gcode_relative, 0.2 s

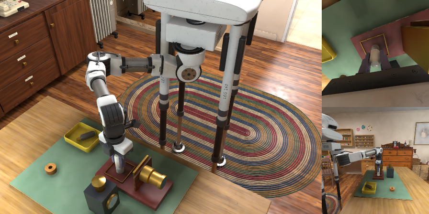R 701 -81 90, 0 0 -100, 24 97 0, 26. Base. Camera 1250 323 946, -68 -30 -67, -40 92 0

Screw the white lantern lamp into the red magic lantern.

G91 G1 X0.0 Y0.0 Z0.0 A-0.1 B0.0 C-25.3 S20.2
